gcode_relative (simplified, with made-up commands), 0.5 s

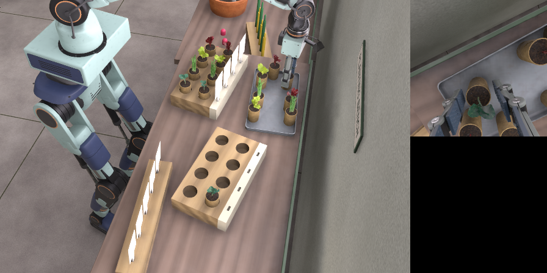R 639 272 57, 1 -1 -100, -1 -100 1, 52. Camera 823 -858 1091, -25 58 -77, 92 40 0

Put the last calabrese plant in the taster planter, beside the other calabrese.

G91 G1 X-0.1 Y0.0 Z-0.6 A0.0 B0.0 C0.0 S35.7
